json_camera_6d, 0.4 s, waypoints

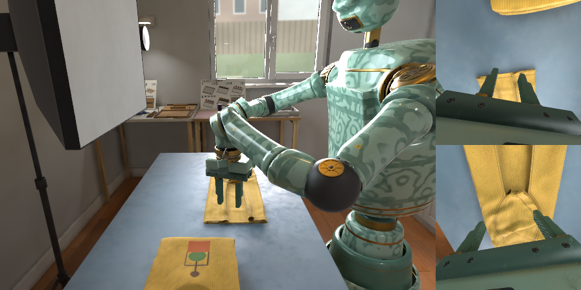R 84 75 1066, 1 95 30, -100 4 -9, 95. L 31 149 745, 3 95 30, -92 -9 39, 40. Base. Camera 461, -2 -95 -30
{"right": {"position": [0.084, 0.075, 1.066], "rotation": [0.097, 0.297, -0.950, -0.995, 0.039, -0.090], "gripper": 0.095}, "left": {"position": [0.031, 0.149, 0.745], "rotation": [-0.396, 0.287, -0.872, -0.918, -0.094, 0.386], "gripper": 0.040}, "base": [0.000, 0.000, 0.000]}

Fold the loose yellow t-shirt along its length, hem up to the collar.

{"right": {"position": [0.116, 0.066, 1.019], "rotation": [-0.340, 0.282, -0.897, -0.940, -0.094, 0.327], "gripper": 0.095}, "left": {"position": [0.004, 0.148, 0.741], "rotation": [-0.742, 0.220, -0.633, -0.670, -0.204, 0.714], "gripper": 0.041}, "base": [0.000, 0.000, 0.000]}
